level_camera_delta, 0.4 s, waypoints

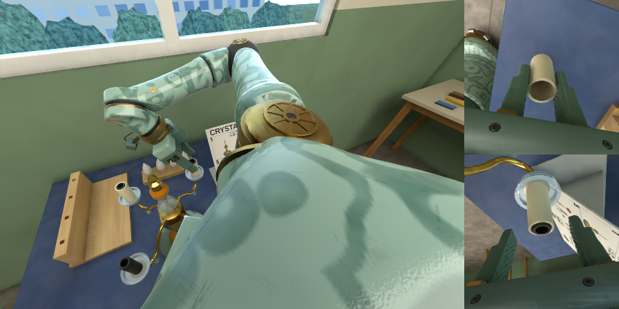R -119 375 331, 46 88 11, -27 2 96, 60. L -483 568 -47, 0 100 1, -47 -1 88, 27. Base. Head -76 47. Camera 635, 0 73 68, 100 0 0

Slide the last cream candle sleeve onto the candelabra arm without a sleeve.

R483471518472443504501 L560429524500519500473 B500500500 E500500
